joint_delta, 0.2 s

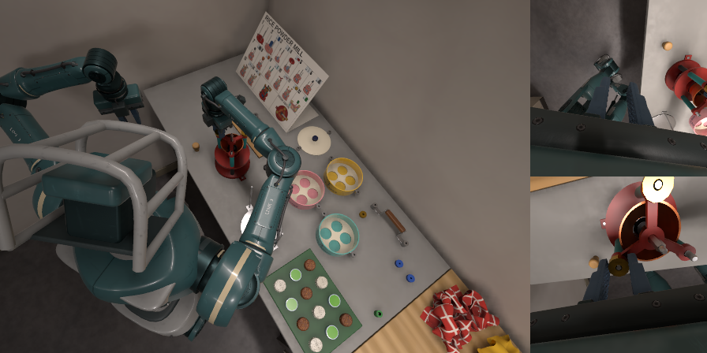R joints 94 -4 -89 67 -87 92 -83, 471 92 187, 0 0 -100, -42 -91 0, 26. L joints 119 72 -86 128 117 -108 -74, 301 281 311, 0 0 -100, 71 -70 0, 25. Torso joints 385. Base. Camera 9 -249 1020, 42 13 -90, 46 -88 9

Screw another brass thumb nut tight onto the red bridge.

R503499496498505498764491 L500500500500500500499500 B500500500
